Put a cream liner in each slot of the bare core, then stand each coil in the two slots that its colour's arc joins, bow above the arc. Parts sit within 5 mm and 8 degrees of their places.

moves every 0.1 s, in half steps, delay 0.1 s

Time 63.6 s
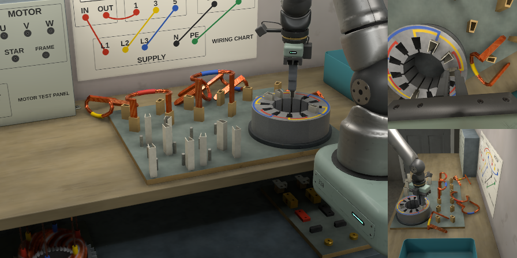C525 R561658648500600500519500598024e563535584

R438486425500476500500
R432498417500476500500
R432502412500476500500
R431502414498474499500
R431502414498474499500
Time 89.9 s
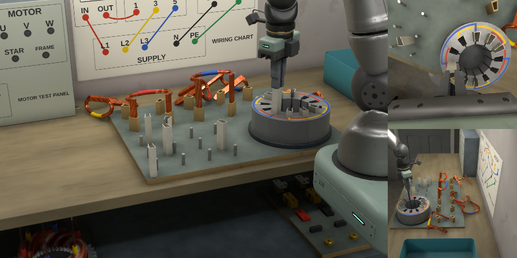C525 R547650620500600500565500576009e560526560

R501562498
R500540500
R500516500
R501494498
R495478496499498497523
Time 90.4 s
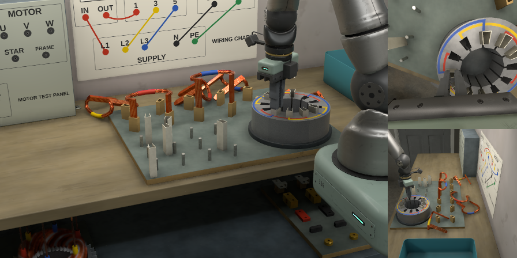C525 R547660620499600500565500576009e555529566

R468468481501486498500
R440472466500474500500
R419486452500468500500
R410496447500466500500
R407502444500466500500
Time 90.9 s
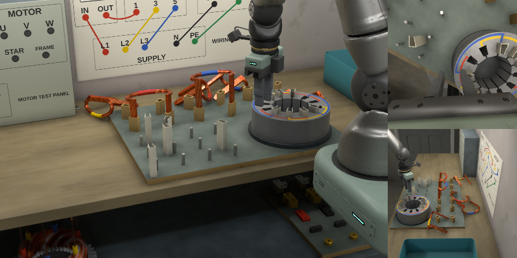C525 R536655613500600500552500585032e557527558

R407502444500466500500
R407502444499466502500
R407502444499464502500
R407502444500464500500
R407504444498466499500
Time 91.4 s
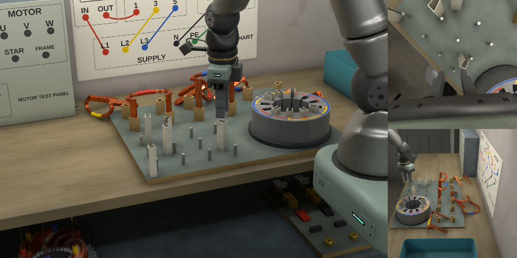C525 R510655598500600501521499598032e550529552

R407502444498466499500
R406504446499466502500
R407510444499466502500e452524480
R410516447500466500500
R424520456500470500500
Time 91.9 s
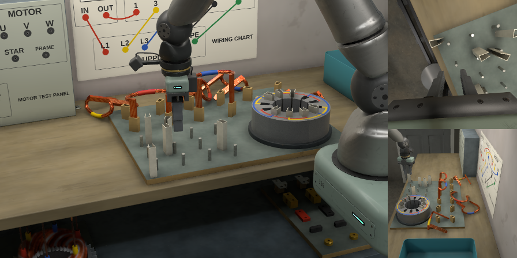C525 R484657583500600500488500599032e538534548

R445522467499478502500
R470514482499488502500
hold
hold
hold
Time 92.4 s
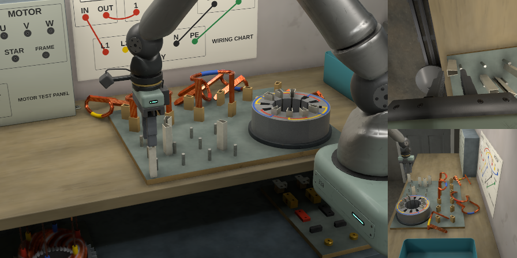C525 R472661575500600500471500596032e530539546

R501512503
R501524503
R502528501
R502524501
R502514501
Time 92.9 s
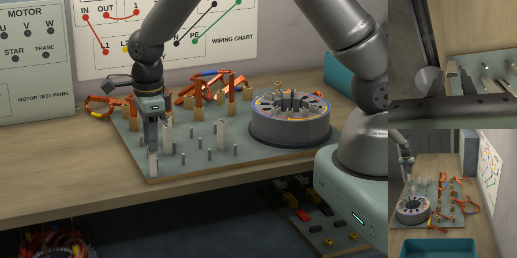C525 R472665575500600500471500596032e528541547

R500506500
hold
R500500500500500500490
hold
hold
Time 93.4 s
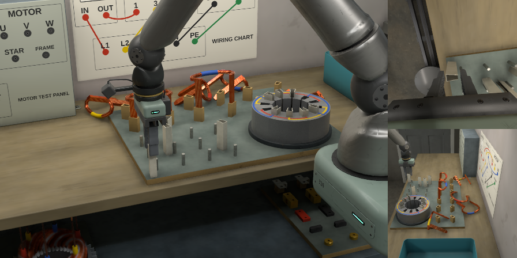C525 R472667575500600500471500596023e527541547

R500500500500500500497
hold
R500500500500500500496
R500494500500500500508
R500468500
R500440500500502500500
R503424503500512500500
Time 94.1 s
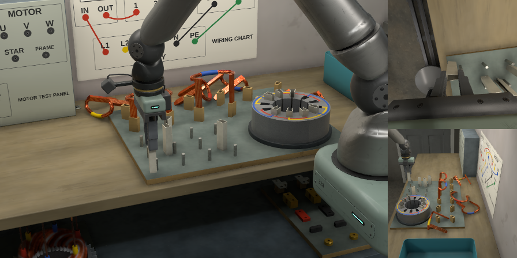C525 R472660575500600500472500596022e531538546

R510422508500524500500
R525430519500532500500
R541442530500536500500
R553462538500536500500
R560478543501536498500
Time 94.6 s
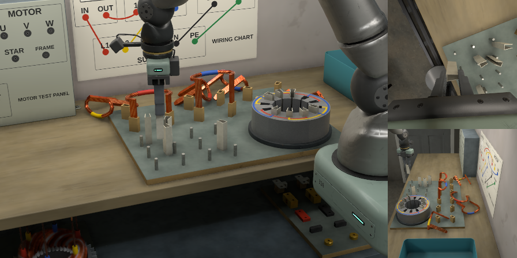C525 R479643580499600500498500600022e541531544

R563490546501536498500
R564496548500536500500
R564498548500538500500
R564500548500538500500
R564500548500536500500
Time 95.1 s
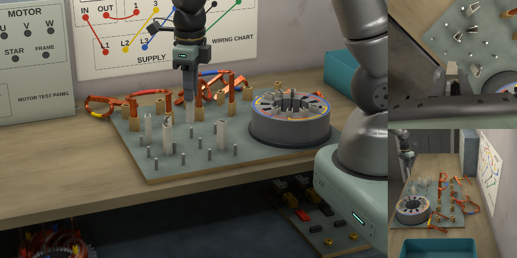C525 R496641593500600500532500595022e551527546

R565500546500536500500
R565500546501536498500
R565500546501536498500
R564500548500536500500
R564500548500536500500
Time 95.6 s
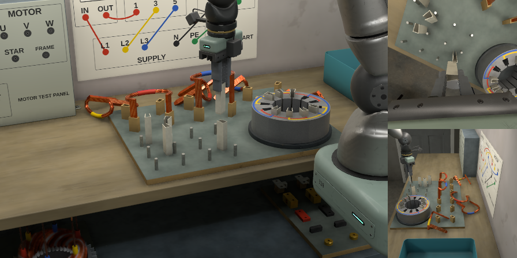C525 R514641606500600500563500578022e556525550

R562500548500536500500
R563500546500536500500
R565500546501538498500
R565500546501536498500
R563504546500536500500
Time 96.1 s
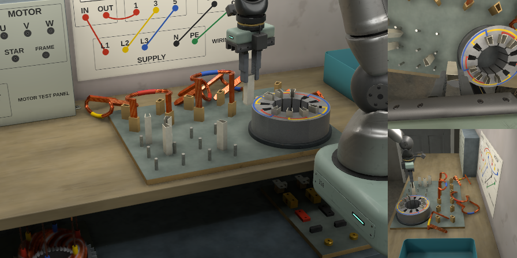C525 R532641619500600500586500551022e559525554

R558510542500532500500
R537526529500520500500
R517538514500510500500
R507528504
hold
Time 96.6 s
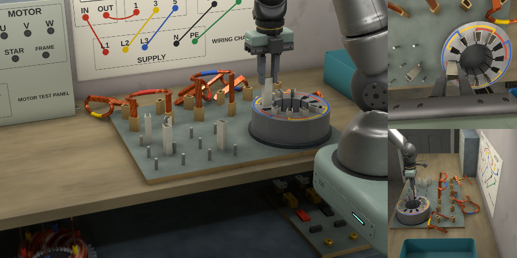C525 R542647627500600500595500533022e555528560

hold
hold
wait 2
R500502500
R501506498501500498500
R501512498
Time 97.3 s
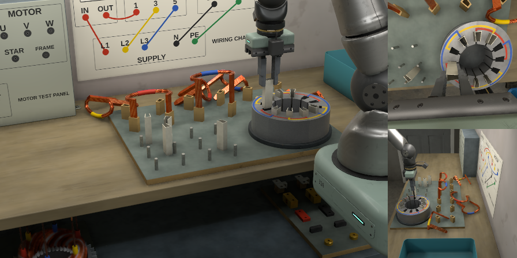C525 R543648627500600500595500533022e555528561

R500514500
hold
R500504500
hold
hold
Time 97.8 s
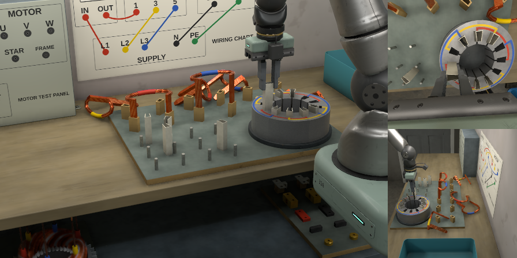C525 R543650627501600500595499533022e553529562

R500500500500500500510
R500500500500500500506
hold
hold
R500496500
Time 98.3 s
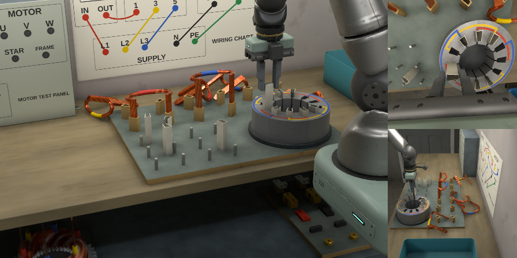C525 R543650627501600500595499533028e553529562

R500480500
R500466500
R500476500
R499494502
R497500501499500502500
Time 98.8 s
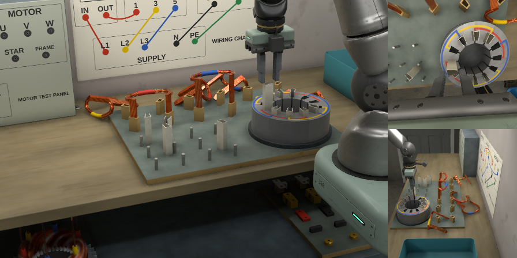C525 R543645627501600500594499533028e556527559

R500500500
hold
R500502500500500500481
hold
R500500500
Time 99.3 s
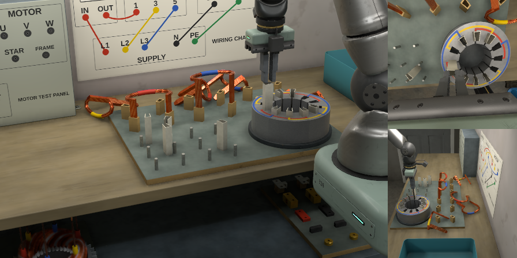C525 R543645627500600500594500533009e556527560

hold
R500506500
R500534500
R500564500
R500572500
R500562500
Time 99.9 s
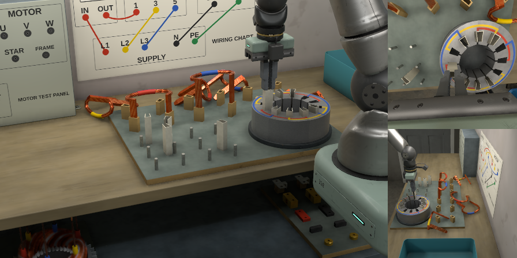C525 R543654627500600500594500533009e550531566

R500540500
hold
R500508500
hold
hold
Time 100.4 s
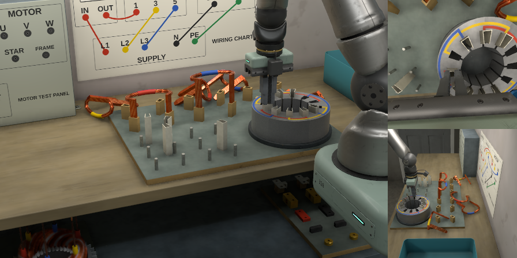C525 R543660627500600500594500533009e548533568

hold
hold
R500482500
R494466498500498500523
R469466492500486500500
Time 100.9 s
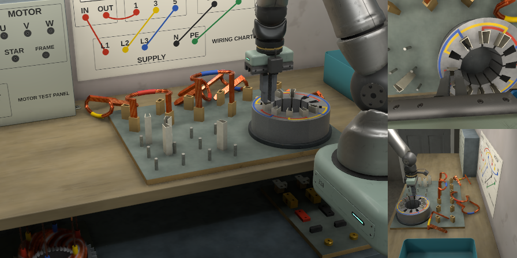C525 R542657627500600500594500533012e549532567

R441478487500472500500
R421490485500464500500
R413500482500462500500
R409506481500460500500
R409506481500460500500
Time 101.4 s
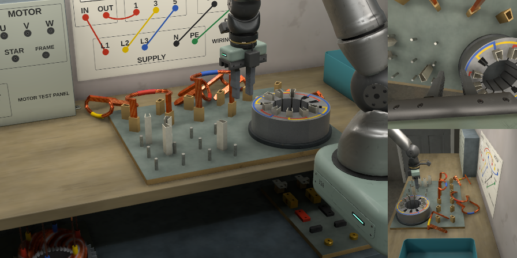C525 R524654623500600500581500559032e547532562

R409506481500462500500
R410506479500462500500
R410506479500462500500
R409508481500462500500
R409514481499462502500
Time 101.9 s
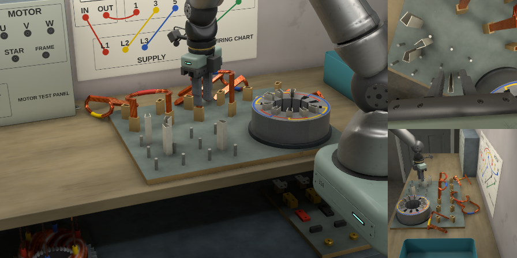C525 R499655617501600500554500584032e538536561

R413520482499462502500
R429522485500468500500
R445520488500476500500
R471510493499486502500
R490504497
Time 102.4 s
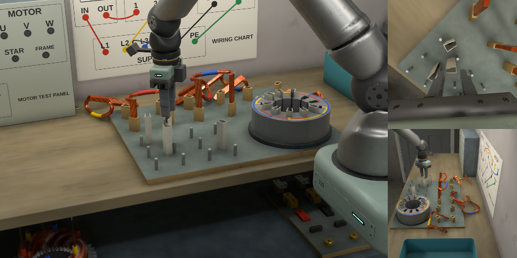C525 R480660613501600499527500596032e528544563

hold
hold
R502512501502500501500
R504524501
R502528501
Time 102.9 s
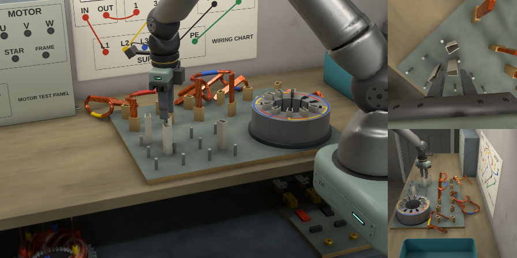C525 R480662613500600500527500596032e527545563

R500524500
R500514500
hold
hold
R500500500500500500490
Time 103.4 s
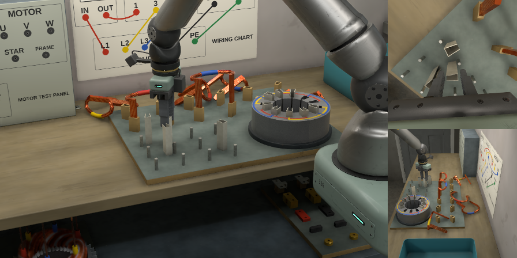C525 R480667613500600500527500596032e525547564

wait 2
R500500500500500500497
hold
R500500500500500500496
R500496500500500500508
R500470500
R500440500
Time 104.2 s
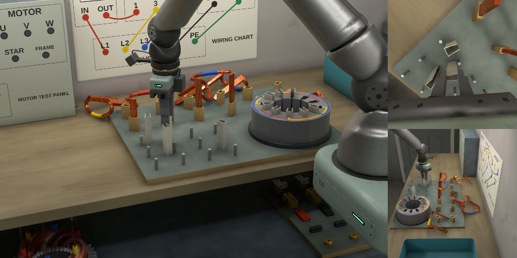C525 R480666613500600500527500596022e525547564

R510416503500504500500
R523406507501510498500
R548420516500512500500
R574444526500512500500
R591468532498514499500
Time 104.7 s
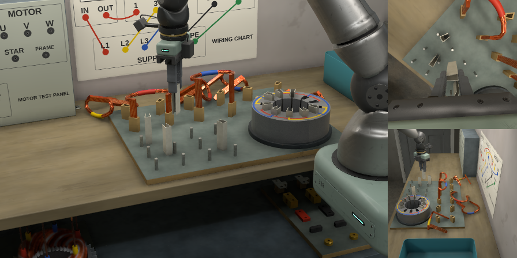C525 R487644616500600501533499594022e536537559

R596486534498514499500
R600498535501512498500
R602500535501512498500
R600500535500514500500
R598500536500514500500
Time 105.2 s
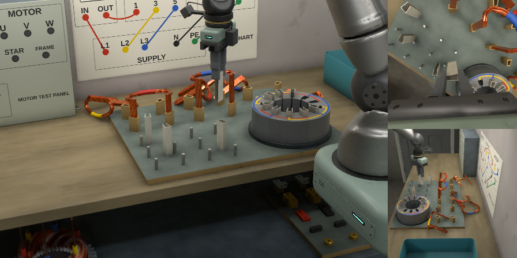C525 R514641625500600500545500589022e550530561

R598500534501512498500
R600500535501512498500
R600500535500514500500
R600500535500514500500
R598500534500512500500
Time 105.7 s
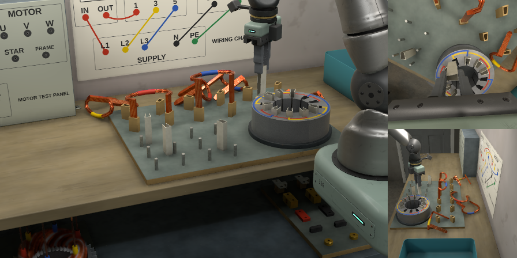C525 R542641635500600500556500583022e559528564

R598500536500512500500
R596502536501514498500
R589508531501512498500
R559526519500508500500e494514530
R527538509e486516529
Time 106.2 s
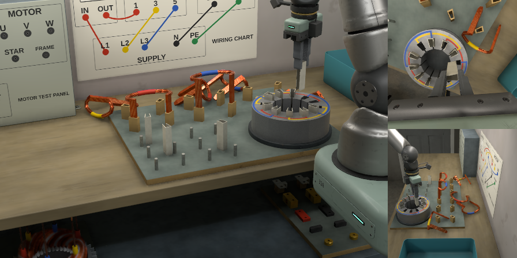C525 R567643644500600500565500576022e564529571

R505528504
hold
R500500500
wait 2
R500502500
R500506500501500498500
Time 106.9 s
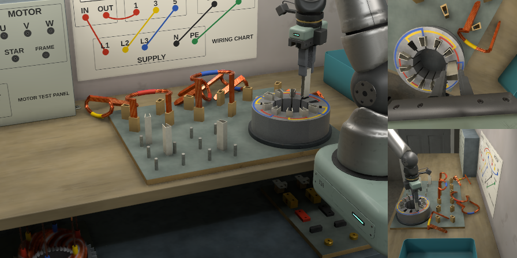C525 R569647645500600500566500575022e562531575

R502510501
R500514500
R500510500
hold
hold
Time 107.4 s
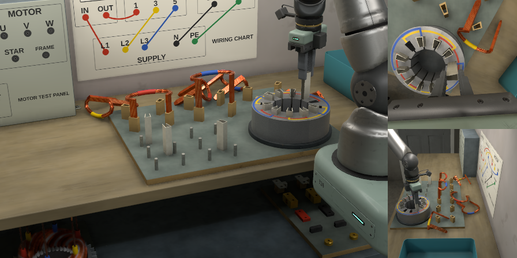C525 R569650645501600501566499576022e561532576

R500500500500500500510
R500500500500500500506
R500498500
R500482500
R500466500
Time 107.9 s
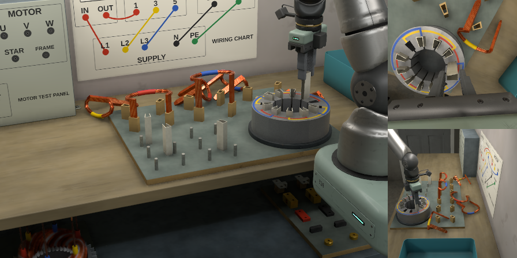C525 R569649645501600500566499576028e561532576

R500474500
hold
R499500502499500502500
R500500500499500502481
hold
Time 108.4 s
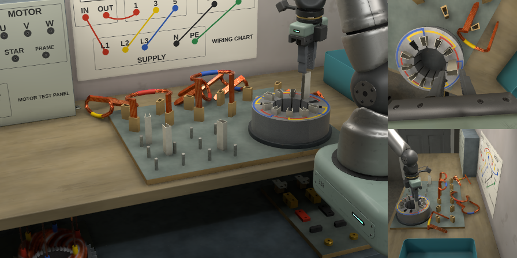C525 R569645645500600500566500575028e563530574

hold
hold
R500506500
R500536500
R500566500
R500572500
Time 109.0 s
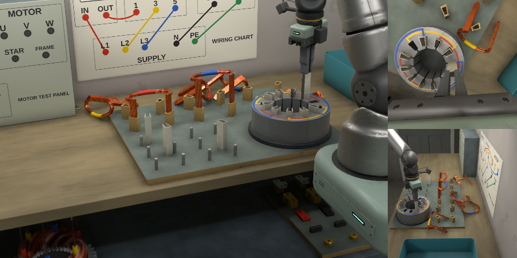C525 R569648645500600500566500576009e562531576

R501562498
R500540500
R500516500
R500494500
R494478498500498500523
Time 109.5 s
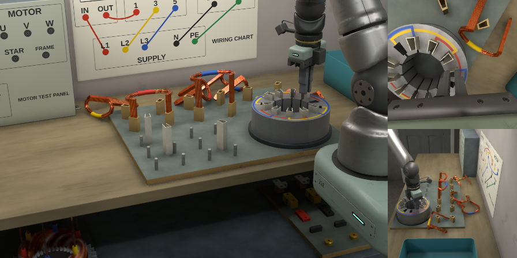C525 R569660644500600500566500576009e559536583

R467468491500492500500
R438470484500484500500
R414484480500480500500
R405496475500478500500
R401500474500478500500
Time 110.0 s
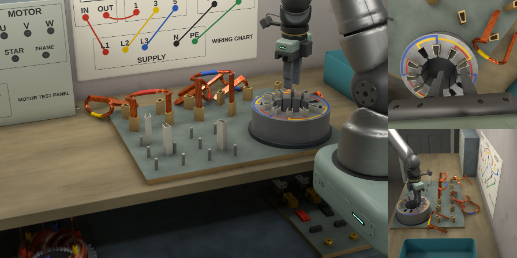C525 R557655641500600500557500582032e557533576

R399502473500476500500
R399502473500476500500
R401502474500478500500
R401502474500478500500
R401502474500478500500
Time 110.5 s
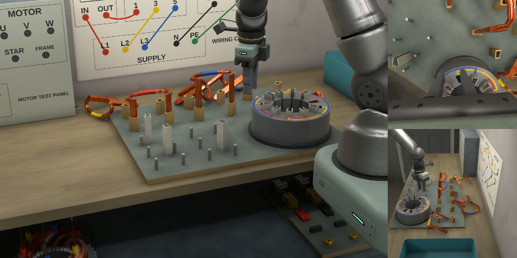C525 R530655634500600500538499592032e549534571

R401502474500478500500
R401502474499478502500
R401502474499478502500
R401502474500478500500
R399502473500478500500
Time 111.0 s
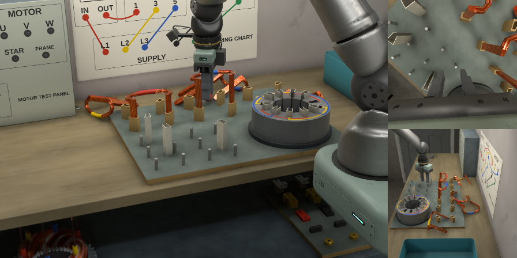C525 R500655626500600500516500599032e536540568

R401504474500478500500e455528490
R403510475499478502500e452534493
R407518476499478502500
R422522481500482500500
R442520485500486500500
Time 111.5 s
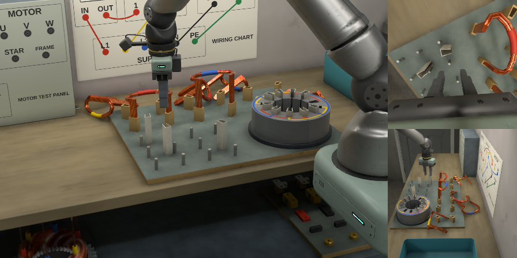C525 R473658619501600500495500600032e524549566

R469512492
hold
R500500500
hold
R500502500
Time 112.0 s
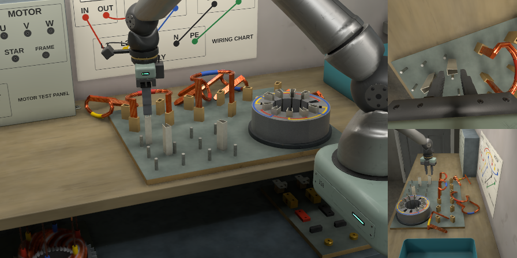C525 R467660618501600500490500600032e522551567

R500512500
R500524500500498500500
R500528500
R500526500
R500516500
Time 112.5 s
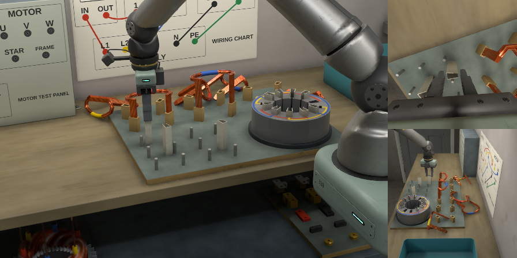C525 R467665618500600500490500599032e520553567

hold
hold
R500500500500500500490
hold
hold
R500500500500500500497
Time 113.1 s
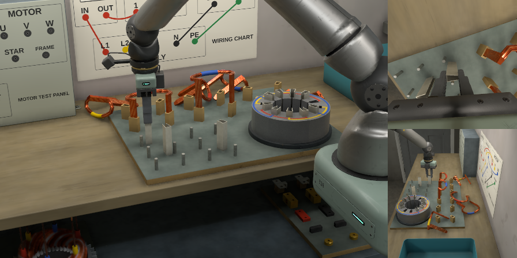C525 R467667618500600500490500599023e520554568

hold
R500500500500500500496
R500482500500500500508
R500452500
R503432499500508500500
R504430501500520500500
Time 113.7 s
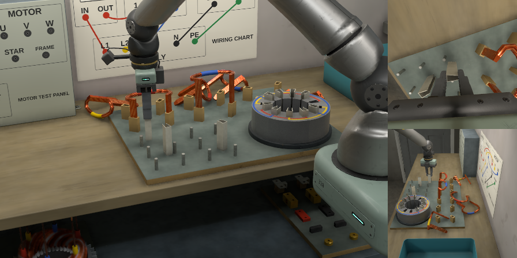C525 R467660618500600500490500600022e523550566

R511436504500530500500
R523444506500536500500
R535454507500538500500
R543466510500536500500
R551476512500536500500
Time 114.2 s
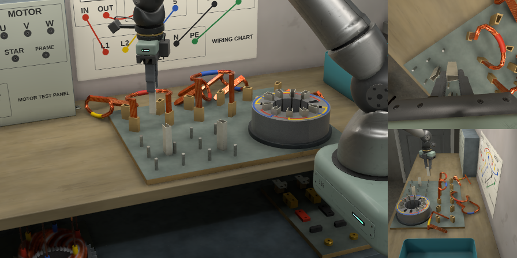C525 R472645619500600500518500598022e528544562

R556484514500538500500
R557492512500538500500
R557496512501538498500
R558498515501538498500
R558500515500538500500
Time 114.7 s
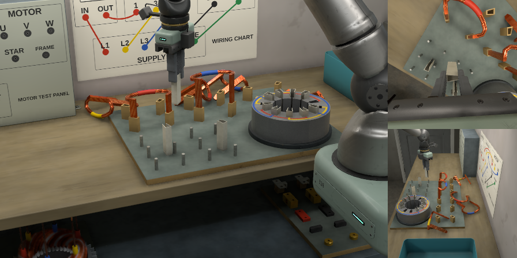C525 R487641622500600500551500586022e535538560

R559500513500536500500
R557500512500536500500
R556500514500538500500
R558500515498538499500
R559500513498536499500
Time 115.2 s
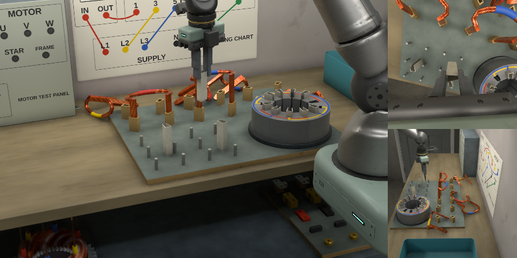C525 R503641626500600500578500562022e541534559

R559500513500538500500
R556500514501538498500
R558500515501536498500
R558500515500536500500
R559500513500538500500
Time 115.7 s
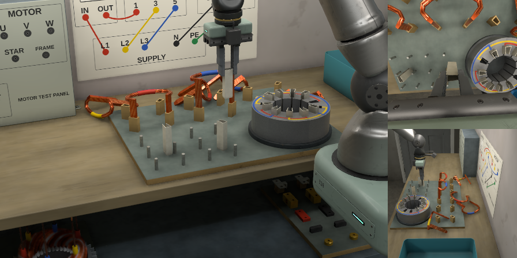C525 R521641630500600500596500528022e546532560

R557500512500538500500e506496500
R557500512500538500500
R557502512501536498500
R556506514501536498500
R544516512500528500500
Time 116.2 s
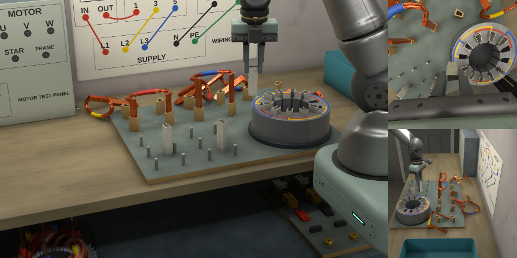C525 R535642633500600500600500495022e548531560

R525534506500516500500
R512534502
R502518501
hold
R500500500
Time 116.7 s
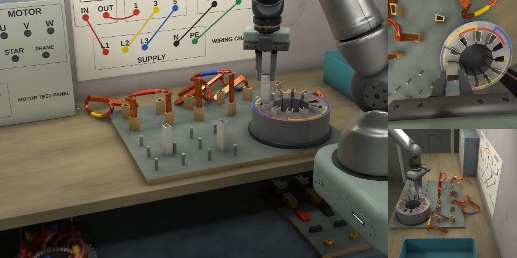C525 R542648635501600500598499481022e546533564

hold
hold
R502502501
R502508501
R502514501
R500512500
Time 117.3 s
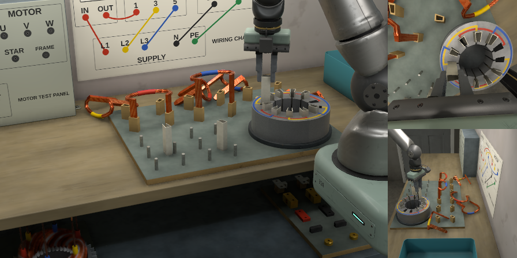C525 R542649635500600500598500481022e546533565

hold
hold
hold
R500500500500500500510
R500500500500500500506
hold
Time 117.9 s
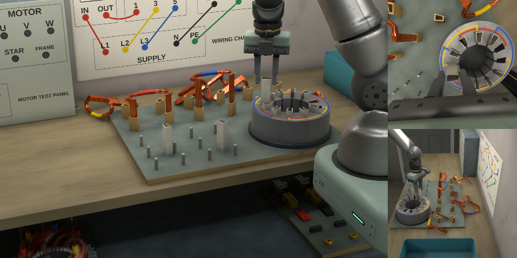C525 R542650635500600500598500481030e545534565

hold
R500490500
R500472500
R500470500
hold
